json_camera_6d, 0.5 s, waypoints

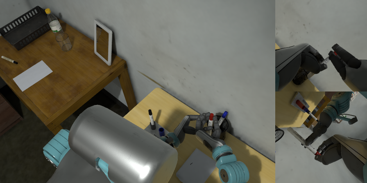R 267 97 964, 35 -75 56, -92 -17 35, 7, tips 18 35 124, 24 58 125, 5 57 126. L 273 129 1014, 98 -1 -18, -10 80 -59, 9, tips 16 -35 124, 19 -59 124, 4 -59 125. Base. Camera 1836, -16 -61 -78
{"right": {"position": [0.267, 0.097, 0.964], "rotation": [0.171, 0.636, 0.753, -0.921, -0.168, 0.351], "gripper": 0.007, "thumb": [0.018, 0.035, 0.124], "index": [0.024, 0.058, 0.125], "middle": [0.005, 0.057, 0.126]}, "left": {"position": [0.273, 0.129, 1.014], "rotation": [-0.149, -0.603, -0.784, -0.101, 0.798, -0.595], "gripper": 0.009, "thumb": [0.016, -0.035, 0.124], "index": [0.019, -0.059, 0.124], "middle": [0.004, -0.059, 0.125]}, "base": [0.000, 0.000, 0.000]}

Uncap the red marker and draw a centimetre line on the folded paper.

{"right": {"position": [0.266, 0.093, 0.959], "rotation": [0.172, 0.630, 0.758, -0.922, -0.169, 0.349], "gripper": 0.000, "thumb": [0.019, 0.068, 0.108], "index": [0.020, 0.037, 0.115], "middle": [0.005, 0.044, 0.119]}, "left": {"position": [0.273, 0.133, 1.021], "rotation": [-0.136, -0.609, -0.781, -0.099, 0.793, -0.601], "gripper": 0.000, "thumb": [0.018, -0.066, 0.109], "index": [0.020, -0.039, 0.116], "middle": [0.005, -0.048, 0.119]}, "base": [0.000, 0.000, 0.000]}
